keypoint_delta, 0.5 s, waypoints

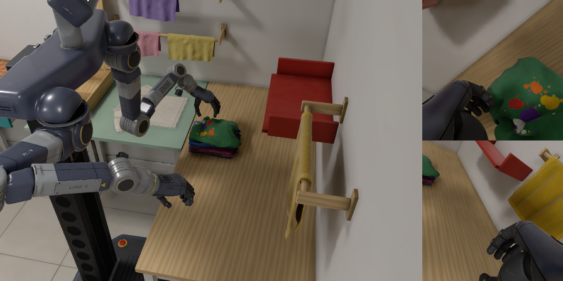R -105 869 763, 12 99 8, 86 -14 50, 30, tips 15 24 124, 21 69 125, 4 69 125, -13 70 122, -28 72 109. L -21 1053 1438, 10 99 -2, -98 10 17, 56, tips 15 -12 124, 21 -83 126, 4 -82 125, -13 -83 122, -27 -85 109. Base. Camera 1982, 0 64 77, 100 0 0

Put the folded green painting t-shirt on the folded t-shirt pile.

R500500500504499502496501498t500501500i500500500m500500500l500500500 L497498509513498496486501499t500495500i500507500m500506500r500509500l500509500
